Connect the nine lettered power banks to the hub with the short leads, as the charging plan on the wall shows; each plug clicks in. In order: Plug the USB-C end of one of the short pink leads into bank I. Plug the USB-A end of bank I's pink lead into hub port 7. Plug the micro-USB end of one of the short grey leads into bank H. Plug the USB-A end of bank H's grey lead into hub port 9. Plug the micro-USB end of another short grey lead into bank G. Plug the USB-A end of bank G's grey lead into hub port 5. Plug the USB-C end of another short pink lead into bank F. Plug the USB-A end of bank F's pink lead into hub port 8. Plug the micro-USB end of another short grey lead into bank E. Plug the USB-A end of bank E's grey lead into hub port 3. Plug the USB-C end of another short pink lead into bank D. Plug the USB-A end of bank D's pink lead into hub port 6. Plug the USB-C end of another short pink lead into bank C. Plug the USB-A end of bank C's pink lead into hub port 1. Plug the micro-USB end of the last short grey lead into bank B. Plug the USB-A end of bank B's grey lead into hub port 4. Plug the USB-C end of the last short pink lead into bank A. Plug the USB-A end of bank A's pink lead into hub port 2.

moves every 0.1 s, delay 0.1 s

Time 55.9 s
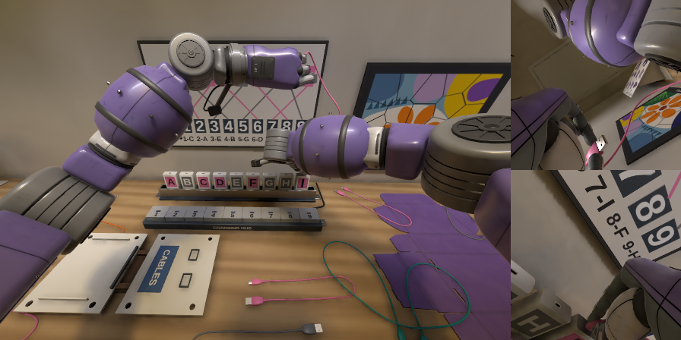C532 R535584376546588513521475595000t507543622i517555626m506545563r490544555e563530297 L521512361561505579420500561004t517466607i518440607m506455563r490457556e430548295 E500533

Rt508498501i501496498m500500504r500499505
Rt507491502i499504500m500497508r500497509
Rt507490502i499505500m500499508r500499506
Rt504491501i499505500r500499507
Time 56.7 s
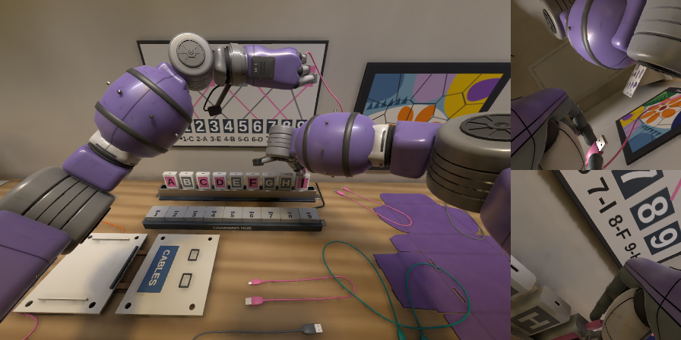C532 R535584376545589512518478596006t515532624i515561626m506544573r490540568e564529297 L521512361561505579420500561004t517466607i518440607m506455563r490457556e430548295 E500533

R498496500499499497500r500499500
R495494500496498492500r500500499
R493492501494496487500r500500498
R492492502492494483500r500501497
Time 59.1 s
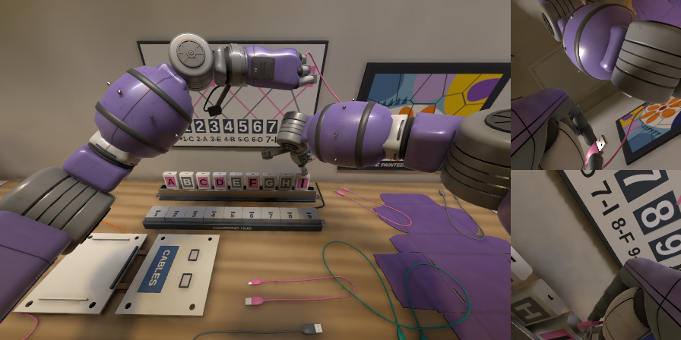C532 R536582377542591507505490599000t515537625i516556626m506544574r490540566e568527295 L521513361561505579420500561004t517466607i518440607m506455563r490457556e430548295 E500533

Rt500504499i501494498
Rt501509497i502489496m500500497r500500497
Rt501510496i502487496
Rm500500497r500500497
Rm500500497r500500497
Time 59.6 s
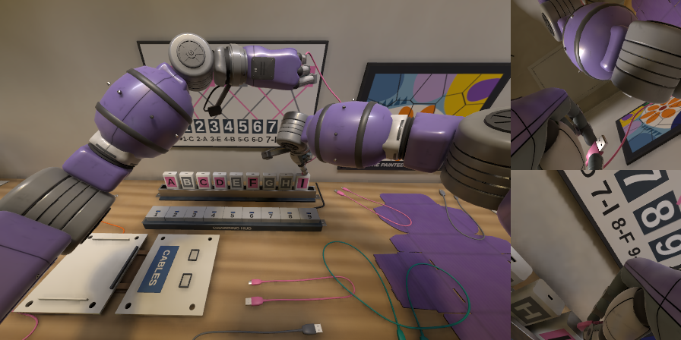C532 R536582377542590507505490599000t515538624i517554626m506544572r490540564e568527295 L521513361561505579420500561004t517466607i518440607m506455563r490457556e430548295 E500533

Rm500500497
Rm500500497r500500497
hold
Rt502514495i503484494m500500497r500501497
R500502499501501500500t503525490i505474488
R500504499502502500500t504533484i506465481m500500497
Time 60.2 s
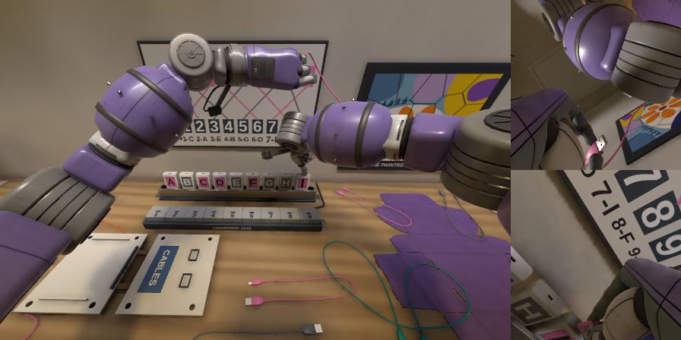C532 R536582377542590507505490599000t515538624i517554626m506544567r490541559e568527295 L521513361561505579420500561004t517466607i518440607m506455563r490457556e430548295 E500533

R499507499504505500500t504533483i506465480m500501498r500501498
R500509498506508499500m500501498
R500511498507510499500m500501498
R500513498506511499500r500501499
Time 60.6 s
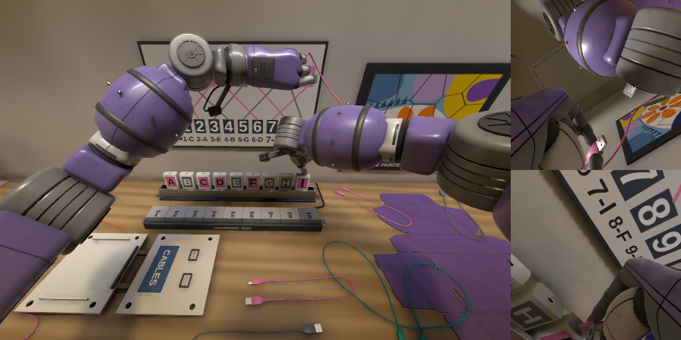C532 R536583377543590510512484598000t513540624i516553626m506545564r490542557e567528296 L521512361561505579420500561004t517466607i518440607m506455563r490457556e430548296 E500533

R500515498505511499500
R500516498504511499500
R501516498504511499500
R501517498503511498500
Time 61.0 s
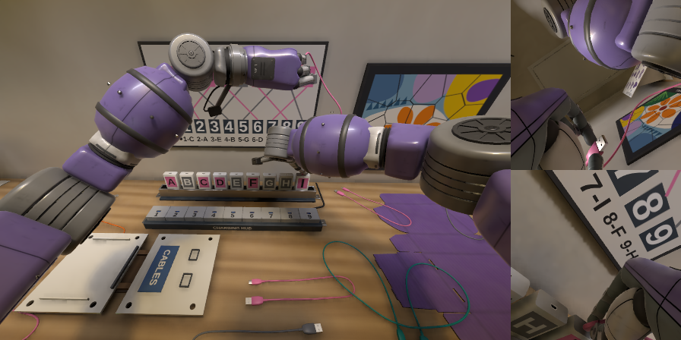C532 R536584377545588512526474593000t508543622i516554626m506545563r490543556e562530298 L521513361561505579420500561004t517466607i518440607m506455563r490457556e430548296 E500533

R501517498502510498500
R501517498501508499500t512527487
R502516498500505499500
R503514498498500500500
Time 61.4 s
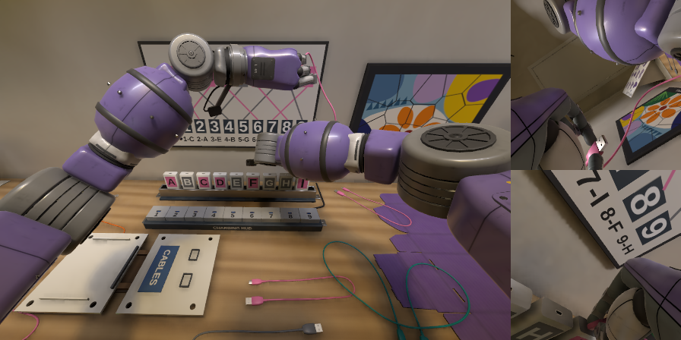C532 R535585377549587511538468587000t505546620i517555626m506545563r490543556e556533299 L521513361561505579420500561004t517466607i518440607m506455563r490457556e430548296 E500533

R503508499494489501500e518494496
R503504499491482503500e528489494
R503503499494487502500
R502504499497494501500
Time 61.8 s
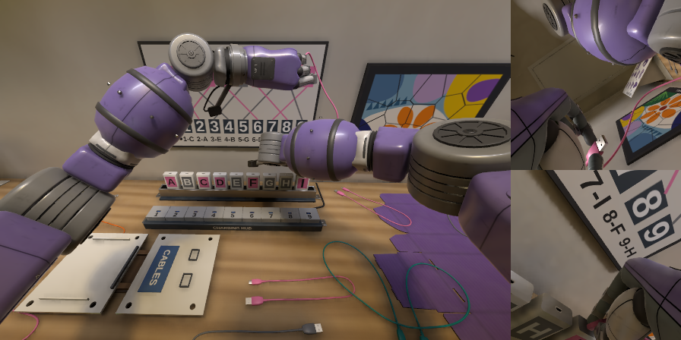C532 R535585376547587513528471592000t505545621i517555626m506545563r490543556e560531298 L521513361561505579420500561004t517466607i518440607m506455563r490457556e430548296 E500533

hold
hold
hold
R501502499496497501500t512524489i506466482
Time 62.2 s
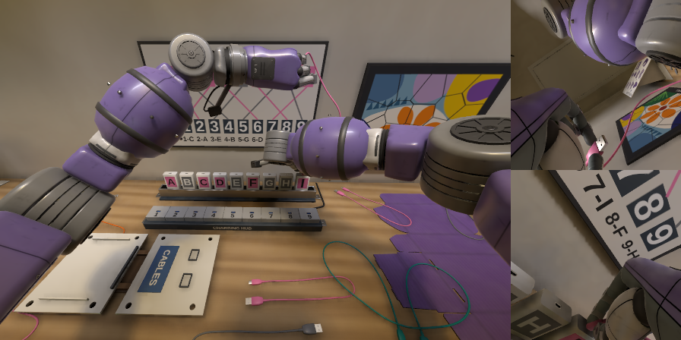C532 R535585376546588514524473593000t506545621i517555626m506545563r490543556e563530297 L521513361561505579420500561004t517466607i518440607m506455563r490457556e430548295 E500533

R501500499495494501500t511520492i505470486
R500499500t511513495i504478490m500500502r500499502
R500500500498497500500t509500500i501493496m500499506r500499505
Rt508490502i499506499m500497509r500496507
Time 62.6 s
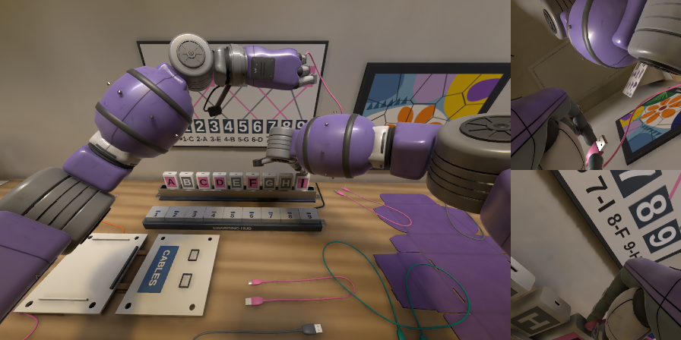C532 R535584376544589513519477595000t507544622i517555627m506545563r490543556e564529297 L521513361561505579420500561004t517466607i518440607m506455563r490457556e430548295 E500533

R500500499t508489503m500499505r500498508
Rt506490502i499506499m500500502r500499508
Rm500500502r500501507
Rt501499500i500501500m500500502
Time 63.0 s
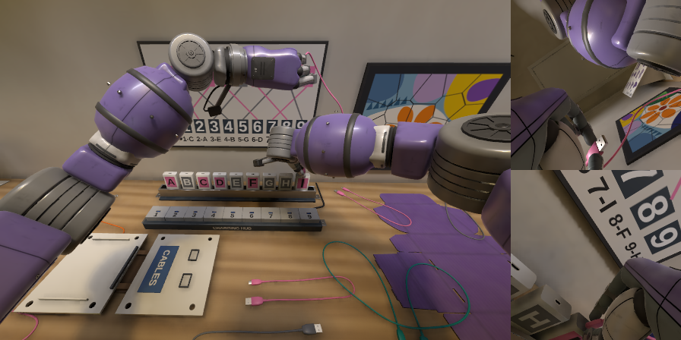C532 R535584376544589512518478596004t515533624i516561625m507543570r490540565e564529297 L521513361561505579420500561004t517466607i518440607m506455563r490457556e430548295 E500533

Rt499498500i499503501m500500502
R499498500t499496500i500504501m500500502
R498496500499500498500t499496500m500500502r500500499
R495494500497498492500i500502500
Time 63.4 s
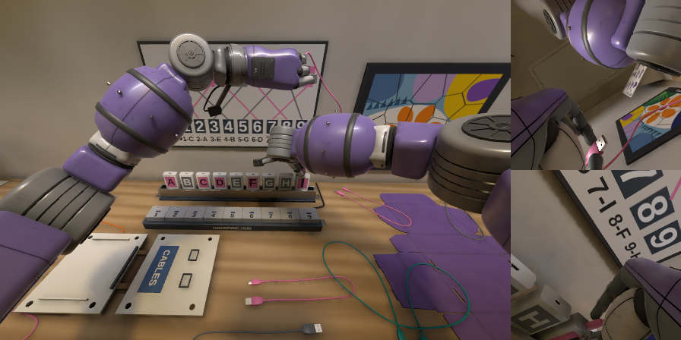C532 R535584376544589512518478596009t516530625i515564626m507543573r490540569e564529297 L521513361561505579420500561004t517466607i518440607m506455563r490457556e430548295 E500533

R494492501494496486500r500500498
R492492502492494482500r500500498
R493493502491494480500
R494495501492495483500
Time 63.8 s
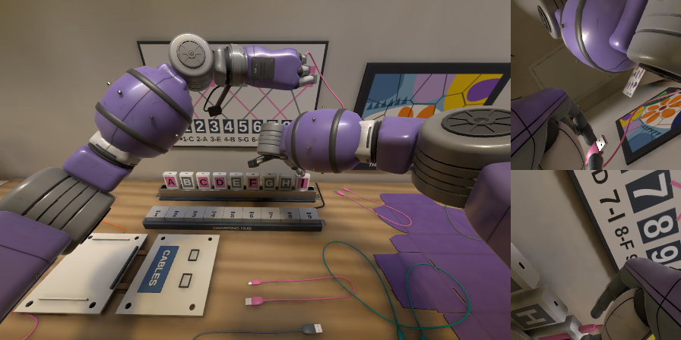C532 R533581376558581509510482598012t515527624i515566626m507543574r490540567e558528298 L521513361561505579420500561004t517466607i518440607m506455563r490457556e430548295 E500533

R496496501495496488500
R498498500498498493500
hold
R500500500500500500500
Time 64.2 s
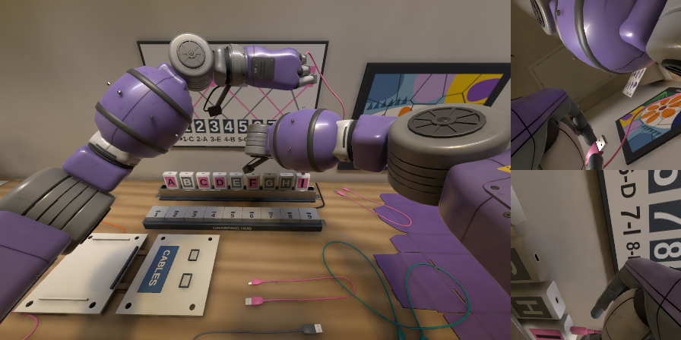C532 R532579376571570506502489599012t515527624i515566626m507543574r490540566e550528299 L521513361561505579420500561004t517466607i518440607m506455563r490457556e430548295 E500533

hold
R500500499e499496500
R498496494
R496492487
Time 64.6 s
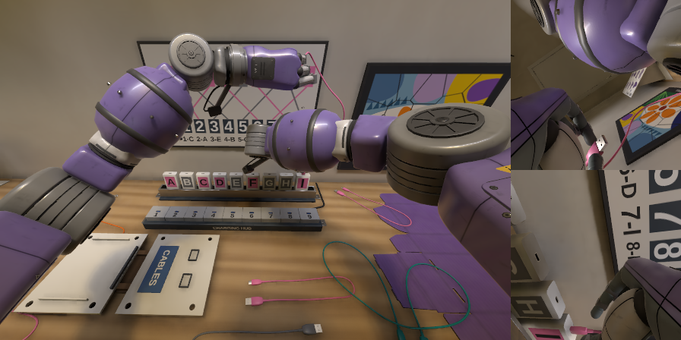C532 R532579376572569506502489599012t515527624i515566626m507543574r490540566e550527299 L521513361561505579420500561004t517466607i518440607m506455563r490457556e430548295 E500533

R498487473 Lt500497498m500500501r500500501
R502484461500498500500
R514481454500495500500e542474487 Li501503498m500500502
R527481454499491500500 Lr500501501
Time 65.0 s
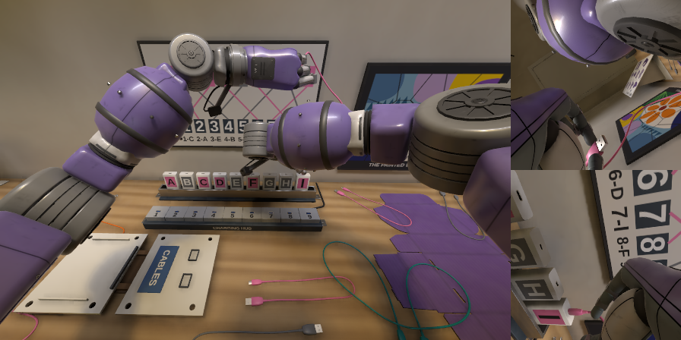C532 R531574366572569508500489599012t515527624i515566626m507543574r490540566e557522297 L521513361561505579421500561004t516467607i518440607m506455564r490457556e430548295 E500533

R539480455499488500500
R545480456499486500500
R547480456499485500500e571488452
R545481457499484501500e571500444
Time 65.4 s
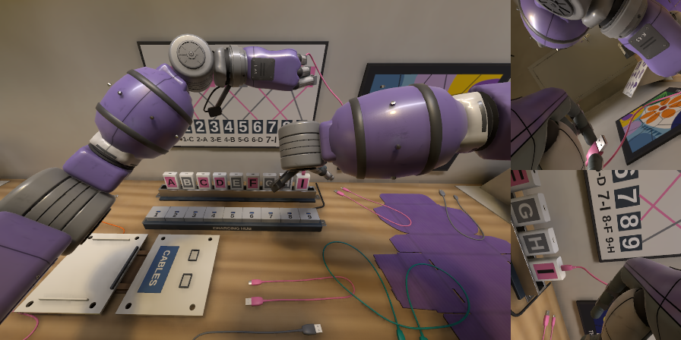C532 R545566348570569519484489598012t515527624i515566626m507543574r490540566e582513286 L521513361561505579421500561004t516467606i519440607m506455565r490458557e430548295 E500533

R535483465498483505500e565515442
R523486474498481509500e555527443
R513487482497478513500e545528443
R505490487497476516500
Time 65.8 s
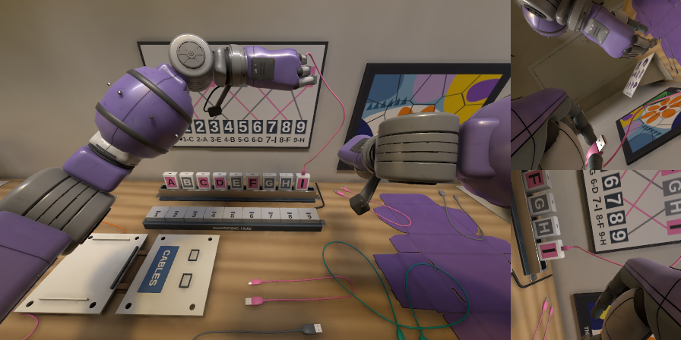C532 R559559334558574535461488591012t515527624i515566626m507543574r490540566e609517263 L521513361561505579421500561004t516467606i519440607m506455565r490458557e430548295 E500533

R501490490497475517500
R500490490497475518500
R500490491497475518500
R501491492497475518500
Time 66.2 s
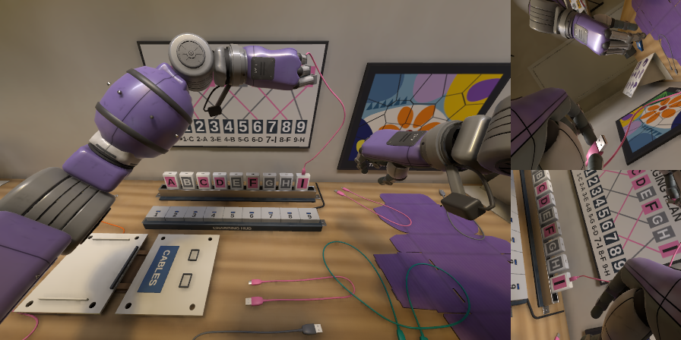C532 R559556330526585545435480574012t515527624i515566626m507543574r490540566e620527243 L521513361561505579420500561004t516467606i519440607m506455565r490458557e430548295 E500533

R501491492497475519500
R501491493497476519500
R501492494496476519500
R500492495497475519500 L500501499
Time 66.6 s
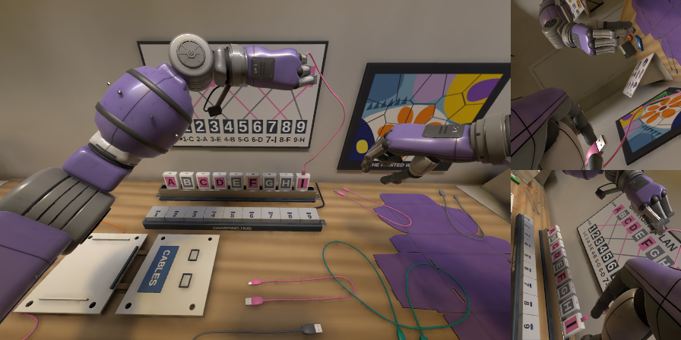C532 R557552326488589544421465550012t515527624i515566626m507543574r490540566e623532234 L521513361561505579420500561004t516467606i519440607m506455565r490458557e430548295 E500533

R500492495497475519500 L501507495499502500500
R500493495497476518500 L502513490497505500500
R499494496498480515500 L502516486496507500500
R499496497498486511500 L502517485496507501500
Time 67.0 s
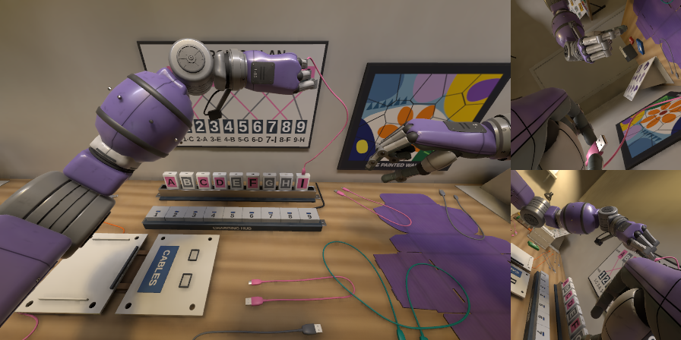C532 R556549323453583529419446524012t515527624i515566626m507543574r490540566e622532237 L521515359563506577422501563004t516467606i519440607m506455565r490458557e429550295 E500533

R499497498498488508500e497505514 L502517485496506501500e499506499
R499497498498489507500e496513516 L503517485496506501500e497510497
R499498498498489508500e495519517 L503523481495509500500e497515496
R499498498498489508500e494521517 L504533474493512501500
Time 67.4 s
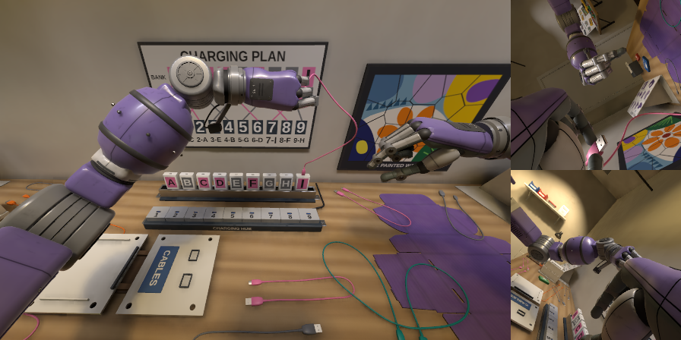C532 R555547321438576517424436510012t515527624i515566626m507543574r490540566e620535244 L522522353570511571428504570004t516467606i519440607m506455565r490458557e428555294 E500533

R498498498499492506500 L505535470492514501500t500496498i500503499
R494500499e497510507 L506537468491514501500
R489499500e498508504 L506538467491515501500t500495498i500504499
R485500500e498507504 L505538468491515501500i501505498m500500499r500499499
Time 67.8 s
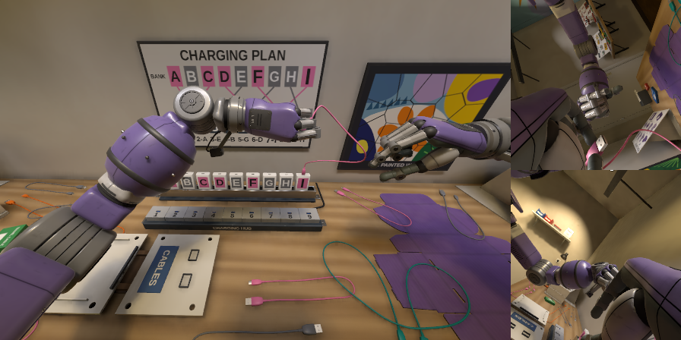C532 R553546320430571509429430503012t515527624i515566626m507543574r490540566e619541248 L525537340581519556442512580004t516467606i518440607m506455565r490458557e427564290 E500533

R482500500e498506504 L506538469491515501500t501494497m500500498
R481500500e497507506 L506537469491514501500
R481500500e497509505 L505531474493512501500
R481500500e496509507 L504523481495509501500t501497498i501503498
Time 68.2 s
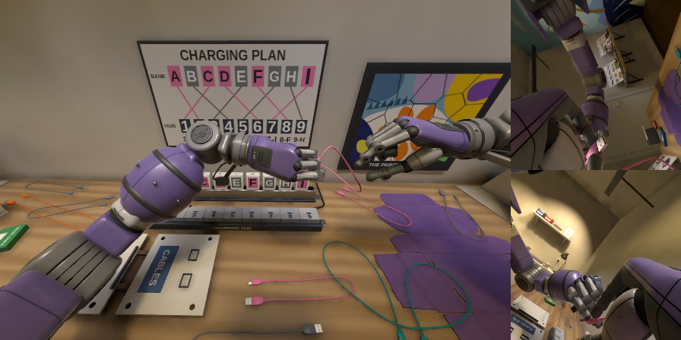C532 R547546320430571508429430503012t515527624i515566626m507543574r490540566e618544250 L527550328589525538457521588004t516467606i518440607m506455564r490457557e428573286 E500533

R484501500e497509504 L502514489497505501500i500503498m500500501
R488500500e497506505 Lr500500501
R494500500e498505503 L500501499i500503499
Re499502502 Lm500500501
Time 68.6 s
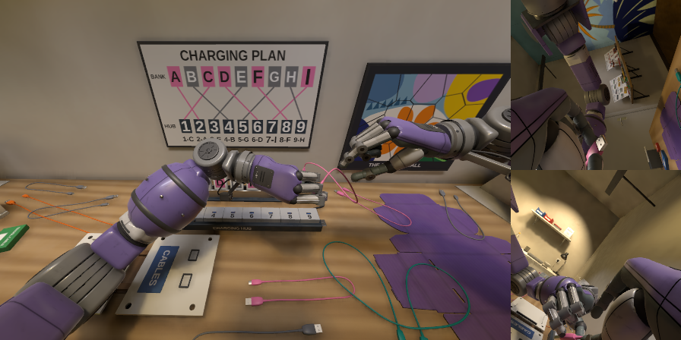C532 R540546320430571508429430503012t515527624i515566626m507543574r490540566e616547252 L528559321592528527466526590004t517467606i518440607m506455564r490457557e429577284 E500533

Lr500501501
hold
R500499500
hold
R499501500t500501500i500499500
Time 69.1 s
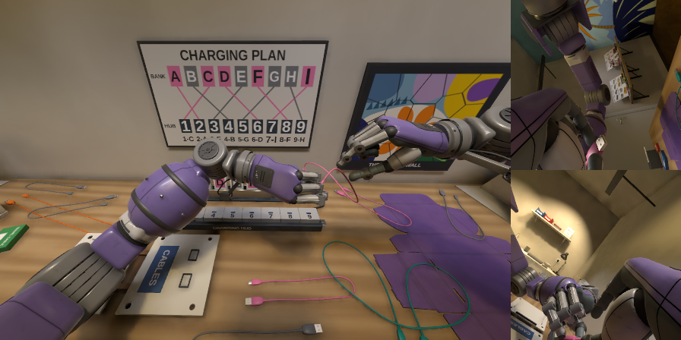C532 R539546320430571508429430503012t515527624i515566626m507543574r490540566e616547253 L528559321592528527466526590004t517467606i518440607m506455565r490458558e429576285 E500533

R496505500
R491509501e497511502
R486514501500500501500e495517504
R482519502e493520505
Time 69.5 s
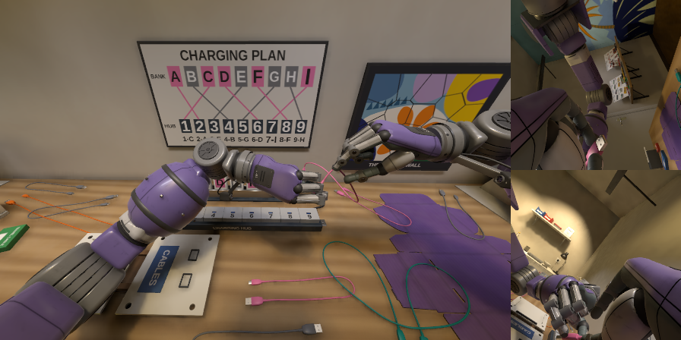C532 R537548320430571509429430503011t515528624i515565626m507543574r490540566e616549253 L528559321592528527466526590004t517467606i518440607m506455565r490458558e429577285 E500533

R482518502
R484515502501500501500
R489511502
R493508501
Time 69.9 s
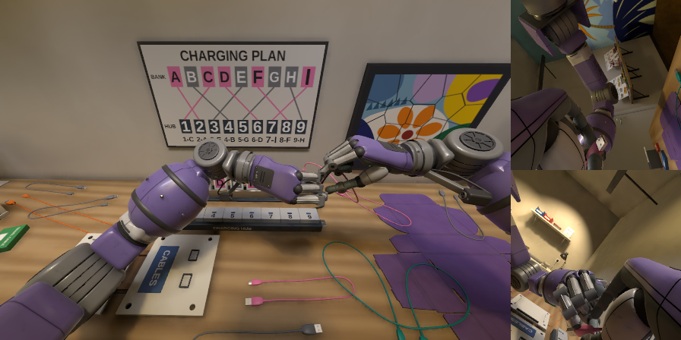C532 R530555321429570509430429503011t515528624i515565626m507543574r490540566e613556255 L528559321592528527466526590004t517467606i518440607m506455565r490458558e429577284 E500533

hold
hold
hold
hold
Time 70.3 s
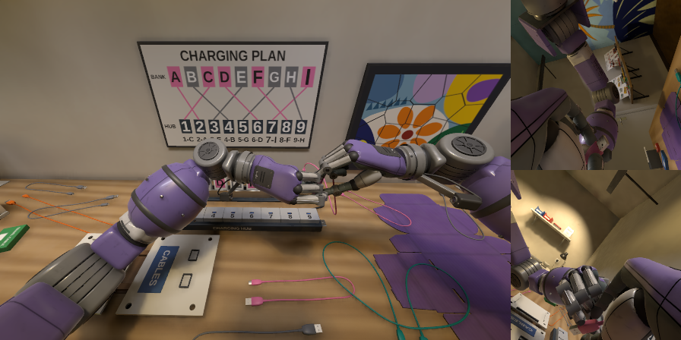C532 R529557321429570509430429503011t515528624i515565626m507543574r490540566e613557256 L528559321592528527466526590004t517467606i518440607m506455565r490458558e429577284 E500533

hold
hold
hold
hold
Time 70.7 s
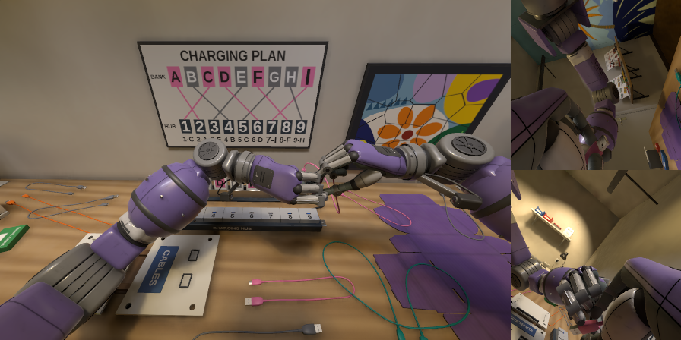C532 R529557321429570509430429503011t515528624i515565626m507543574r490540566e613557256 L528559321592528527466526590004t517467606i518440607m506455565r490458558e429577284 E500533

Rr500499500
hold
R499500500501499496500t500501500
R497499501504497490500
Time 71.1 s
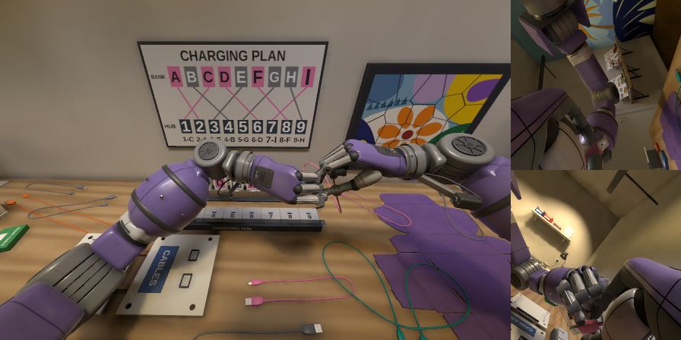C532 R529557321429570509430429502011t515528625i515565626m507543574r490540566e613557256 L528559321592528527466526590004t517467606i518440607m506455565r490458558e429577284 E500533

R497498502505496488500t500505500i500494500r500501500
Rt500505500
Rt500505500i501494500 Li501504498
Rt500505500i501493500 Lt500497499i501503498
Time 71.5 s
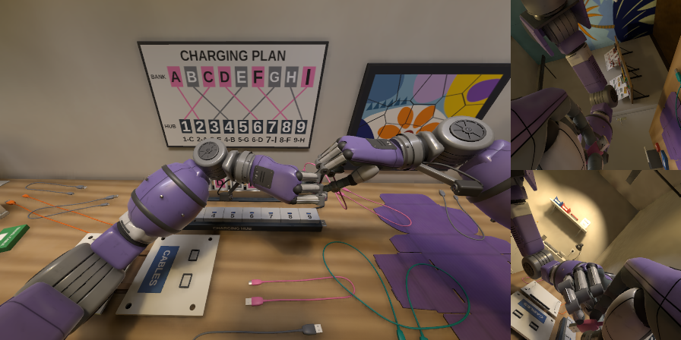C532 R528556321438578510422438496005t515532625i515561626m507543574r490540566e611554259 L528559321592528527466526590004t517467606i518440607m506455565r490458558e429577284 E500533

Rt500505500i501494500
Rt500505500i501493500
Rt499501500i500496499
Rt500507498i501491497m500500499
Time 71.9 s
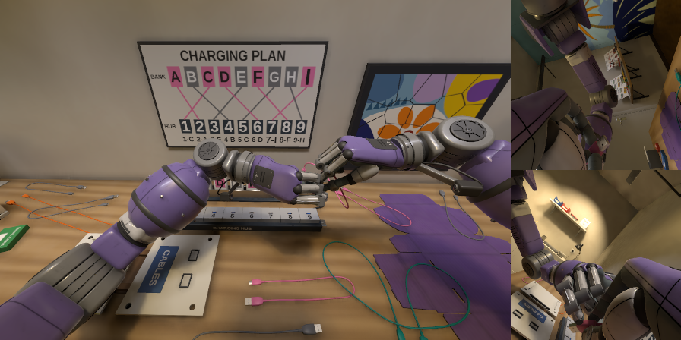C532 R528556321438578510422438496000t515536625i516556627m507543574r490540566e611554259 L528559321592528527466526590004t517467606i519440607m506455565r490458558e429577284 E500533

Rt501512496i502486495m500500497r500500497
Rt501515496i502487496
Rm500500497 Lt500498499i500502499
Rm500500497r500500497 Lt500501500i500500501
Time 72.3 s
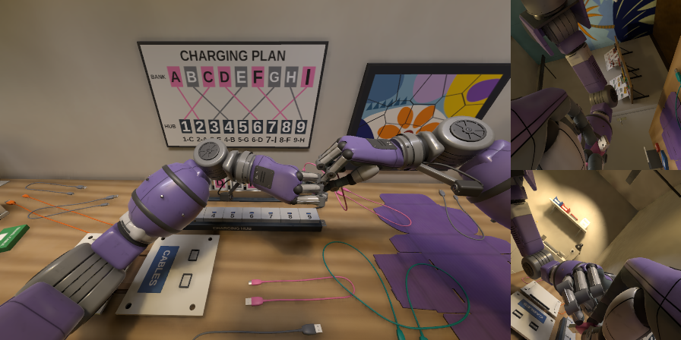C532 R528556321438578510422438496000t515534625i517552626m507543572r490540564e611554259 L529559321592528527466526590004t517467606i519440607m506455565r490458558e429577284 E500533

Rm500500497 Li500499500
Lt500502500i500498500
Rt501514496m500500497r500501497 Lt500503501i500497500
Lt500503500i500497500
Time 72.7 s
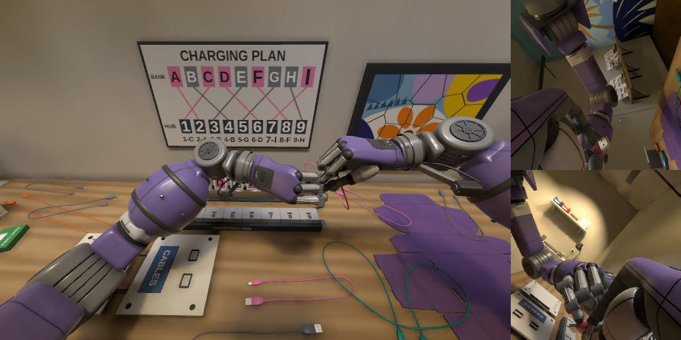C532 R528556321438578510422438496000t515535626i516553626m507543568r490541561e611554259 L528559321592528527466526590007t517468606i519439607m506455565r490458558e429577284 E500533

Lt500506501i499495500m500501504r500501503
Rm500500497r500501497 Lt500504500i499495500m500501506r500501505
Lm500501507r500501506
Lm500500505r500501505
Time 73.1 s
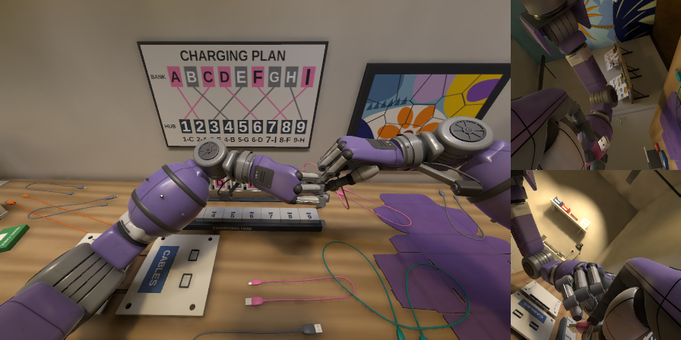C532 R528556321438578510422438496000t515535626i516553626m507543565r490542557e611554259 L528559321592528527466526590014t517474607i518433607m506456569r490459562e429577284 E500533

Rm500501498r500501499 L498501499m500500503
L494504497m500500502
L486505494
L477504491
